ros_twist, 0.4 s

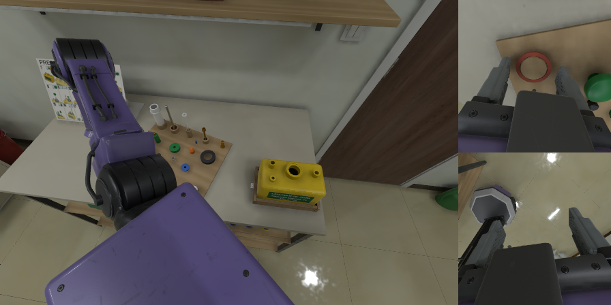R 416 -568 465, 0 0 -100, 0 -100 0, 94. L 45 679 33, 0 0 -100, 100 6 0, 67. Base. Head 48 56. Camera 98 53 747, 37 42 -83, 74 -67 0

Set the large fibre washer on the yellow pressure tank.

right_twist: {linear: {x: 0.000, y: 0.000, z: 0.000}, angular: {x: 0.00, y: 0.00, z: 0.00}}
right_gripper: {position: 0.094}
left_twist: {linear: {x: 0.000, y: 0.002, z: -0.003}, angular: {x: 0.00, y: 0.00, z: 0.00}}
left_gripper: {position: 0.067}
cmd_vel: {linear: {x: 0.000, y: 0.000}, angular: {z: 0.000}}
head: {pan: 0.00, tilt: 0.00}
